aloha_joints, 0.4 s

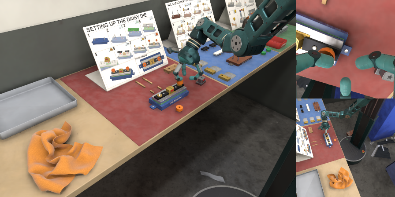R joints 54 23 65 40 -99 76, 378 -288 68, 2 0 -100, -61 -79 -1, 38, tips 0 -29 137, 23 13 136, -22 13 136. Torso joints 828. Base. Camera 278 685 656, 22 -77 -59, -96 -29 3
[0.941, 0.404, 1.138, 0.690, -1.725, 1.327, 0.25, 0.000, -0.029, 0.137, 0.023, 0.013, 0.136, -0.022, 0.013, 0.136, 0.828, 0.000, 0.000, 0.000]

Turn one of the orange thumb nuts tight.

[0.877, 0.378, 1.154, 0.670, -1.722, 1.326, 0.26, 0.000, -0.030, 0.141, 0.023, 0.013, 0.136, -0.022, 0.013, 0.136, 0.827, 0.000, 0.000, -0.001]
